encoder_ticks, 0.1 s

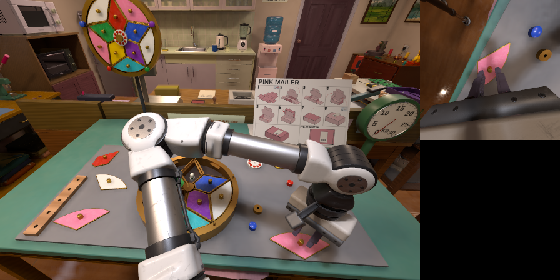R joints -32 108 74 135 66 88 -59, 482 -207 912, 0 0 -100, 72 69 0, 24. Torso joints 533. Base. Head 4 35. Camera 258 6 1342, 82 6 -57, 7 -100 0
1686,3282,2892,3584,2798,3044,1375,24,533,0,0,2048,2093,2446

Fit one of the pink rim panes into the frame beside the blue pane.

1684,3279,2898,3588,2805,3041,1374,24,533,0,0,2048,2093,2446
